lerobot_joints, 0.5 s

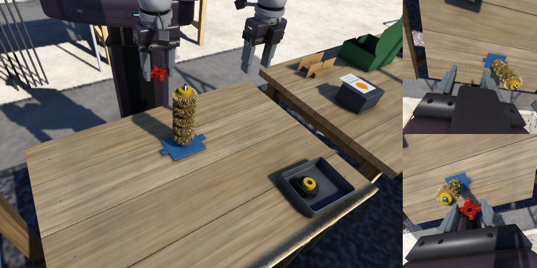R joints -50 31 20 92 -1 37 -154, 328 130 1051, 0 -1 -100, 42 -91 1, 49. L joints 43 4 40 112 2 23 -16, 273 388 1054, 1 -1 -100, 49 -87 1, 60. Torso joints 841. Base. Camera 900 192 1414, -70 7 -71, 3 100 7
{"right_j1.pos": -50.0, "right_j2.pos": 31.3, "right_j3.pos": 19.9, "right_j4.pos": 92.5, "right_j5.pos": -0.5, "right_j6.pos": 36.7, "right_j7.pos": -154.1, "right_grip.pos": 52, "left_j1.pos": 43.4, "left_j2.pos": 4.3, "left_j3.pos": 40.3, "left_j4.pos": 111.6, "left_j5.pos": 1.7, "left_j6.pos": 23.4, "left_j7.pos": -15.9, "left_grip.pos": 63, "t1.pos": 841.3, "forward.pos": 0.0, "left.pos": 0.0, "turn_left.pos": 0.0}

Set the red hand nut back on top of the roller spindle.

{"right_j1.pos": -57.2, "right_j2.pos": 40.7, "right_j3.pos": 17.3, "right_j4.pos": 81.9, "right_j5.pos": 0.1, "right_j6.pos": 40.2, "right_j7.pos": -164.4, "right_grip.pos": 42, "left_j1.pos": 50.6, "left_j2.pos": 8.5, "left_j3.pos": 38.2, "left_j4.pos": 106.1, "left_j5.pos": -0.1, "left_j6.pos": 26.6, "left_j7.pos": -21.5, "left_grip.pos": 63, "t1.pos": 841.4, "forward.pos": -0.2, "left.pos": 0.0, "turn_left.pos": 0.0}
